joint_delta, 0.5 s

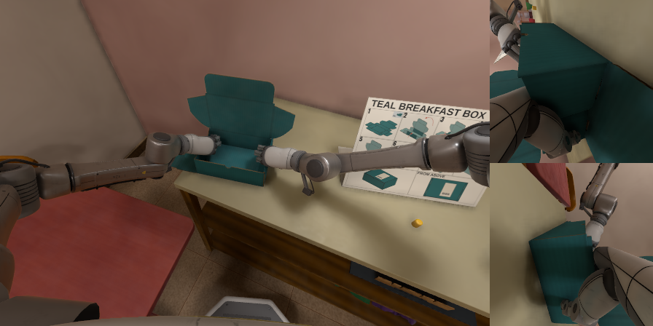R joints 66 46 -105 89 -68 -19 98, 641 -42 44, 72 14 -68, -2 98 19, 18, tips 17 37 132, 25 73 136, 6 69 135, -12 66 131. L joints 42 52 -75 85 -21 -2 15, 708 184 29, 82 0 -57, 5 100 8, 0, tips 18 -45 132, 22 -58 135, 6 -58 134, -12 -57 130. Torso joints 771. Base. Head 4 52. Camera 130 6 662, 61 4 -79, 7 -100 0

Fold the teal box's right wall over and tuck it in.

R496502502498493504505484t500519494i498483495m500493498r500497499 L488495514497492502492500t502472486i499519491m500506497r500501500 B500500500
